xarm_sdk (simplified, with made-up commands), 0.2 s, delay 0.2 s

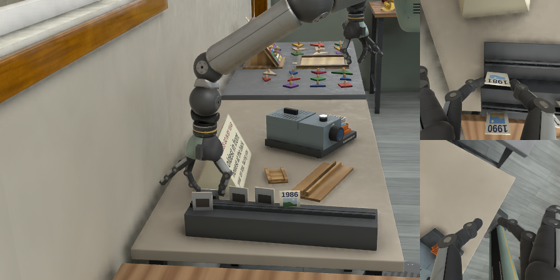R 350 -410 192, 0 0 -100, -72 -70 0, 27, tips 0 -23 145, 23 99 132, 0 21 147, -23 103 129. L 499 619 78, 7 1 -100, -99 -15 -7, 44, tips 0 45 144, 23 -103 128, 0 -16 146, -23 -103 128. Base. Camera -138 1845 702, 42 -84 -34, -90 -43 -6
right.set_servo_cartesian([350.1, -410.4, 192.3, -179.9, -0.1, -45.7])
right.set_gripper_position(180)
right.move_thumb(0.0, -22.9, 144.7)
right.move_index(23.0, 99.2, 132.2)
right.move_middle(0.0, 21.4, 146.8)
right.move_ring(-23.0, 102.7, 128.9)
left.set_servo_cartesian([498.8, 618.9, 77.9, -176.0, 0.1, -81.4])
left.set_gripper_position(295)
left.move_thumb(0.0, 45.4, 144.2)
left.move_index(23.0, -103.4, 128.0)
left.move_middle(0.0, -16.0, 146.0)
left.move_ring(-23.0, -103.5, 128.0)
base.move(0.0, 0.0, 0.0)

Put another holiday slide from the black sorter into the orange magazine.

right.set_servo_cartesian([349.7, -410.7, 192.4, -179.8, -0.1, -45.7])
right.set_gripper_position(183)
right.move_thumb(0.0, -23.0, 144.6)
right.move_index(23.0, 101.8, 129.8)
right.move_middle(0.0, 21.3, 146.8)
left.set_servo_cartesian([495.2, 603.6, 157.8, -176.4, 0.2, -84.0])
left.set_gripper_position(194)
left.move_thumb(0.0, 39.3, 143.9)
left.move_index(23.0, -103.9, 127.9)
left.move_middle(0.0, -9.3, 143.7)
left.move_ring(-23.0, -103.5, 127.9)
